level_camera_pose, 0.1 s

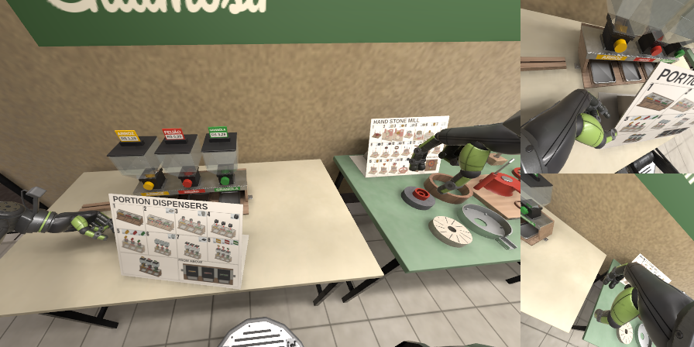R 349 246 256, 0 100 0, -8 0 100, 50, tips 15 14 124, 24 79 126, 6 79 125, -10 40 66, -21 39 60. L -498 532 283, 78 54 -32, -2 -49 -87, 11, tips 15 -28 125, 15 -65 125, 6 -43 74, -10 -40 66, -22 -39 60. Base. Head -5 43. Camera 676, 0 68 73, 100 0 0
R587562314500600500492500600050t500500500i500500500m500500500r500500500l500500500 L376633321578554468498451413011t500500500i500500500m500500500r500500500l500500500 B500500500 E500500

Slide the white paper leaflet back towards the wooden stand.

R587562314500600500492500600051t500499500r500500499 L370626322578554468498451413032t500514500i499486500
